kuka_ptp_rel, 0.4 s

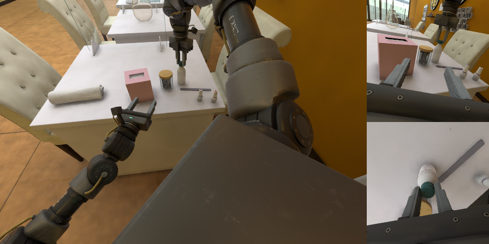R joints -53 138 11 63 -53 46 16, 545 -625 134, 0 0 -100, -100 -3 0, 26. L joints 51 -6 -84 89 10 -23 -133, 480 -305 123, 40 -91 0, -91 -40 0, 68. Torso joints 596. Camera 96 -60 526, 38 -50 -78, -79 -61 0

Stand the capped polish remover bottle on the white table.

R: PTP_REL {A1 0.29, A2 -0.13, A3 0.08, A4 0.51, A5 -0.04, A6 -0.58, A7 0.14}
R: GRIP(46.4)
L: PTP_REL {A1 -0.01, A2 0.07, A3 0.00, A4 0.21, A5 0.05, A6 -0.12, A7 -0.07}
